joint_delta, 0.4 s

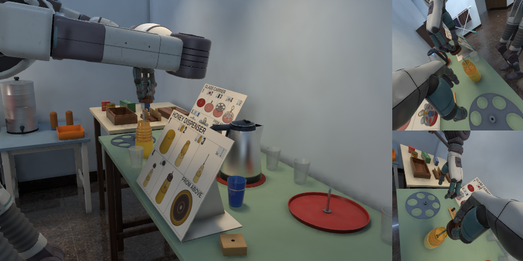R joints 102 -6 -88 104 51 -77 60, 468 398 284, 1 -2 -100, 63 78 -1, 15, tips 22 39 153, 30 72 154, 6 77 154. L joints 26 102 -29 97 142 -61 -94, 490 595 229, 0 0 -100, -25 97 0, 74, tips 21 -11 153, 30 -105 155, 5 -106 155. Torso joints 498. Base. Camera 274 -1059 534, 27 92 -27, 96 -28 2

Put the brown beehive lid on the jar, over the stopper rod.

R461487480486454508504485t500511498i500495498m500494498 L503503498501503501498501t500500500i500500500m500500500 T499 B500500500
